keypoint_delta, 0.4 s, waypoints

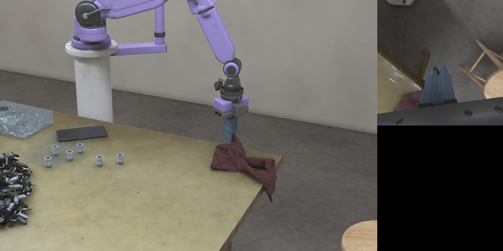R 132 798 1716, 0 100 0, 83 0 56, 2. Camera 1568, 0 41 91, 100 -1 0

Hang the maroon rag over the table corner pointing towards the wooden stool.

R508542505503499503496499498
